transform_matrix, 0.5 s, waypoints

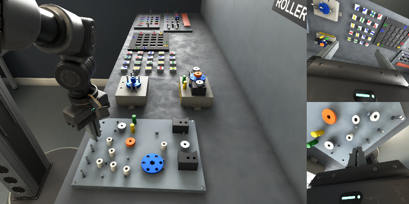R 412 -252 30, 0 0 -100, -58 -82 0, 5. L 590 229 332, 0 0 -100, 0 100 0, 110. Base. Camera 573 -646 449, 2 79 -62, 100 -3 -2
right matrix: 0.816 -0.578 0.000 0.412 -0.578 -0.816 -0.001 -0.252 0.001 0.001 -1.000 0.030; gripper: 0.005
left matrix: -1.000 0.000 -0.001 0.590 0.000 1.000 0.000 0.229 0.001 0.000 -1.000 0.332; gripper: 0.110
base: 0.000 0.000 0.000

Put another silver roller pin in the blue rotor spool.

right matrix: 0.744 -0.668 0.000 0.421 -0.668 -0.744 0.000 -0.233 0.000 0.000 -1.000 0.079; gripper: 0.000
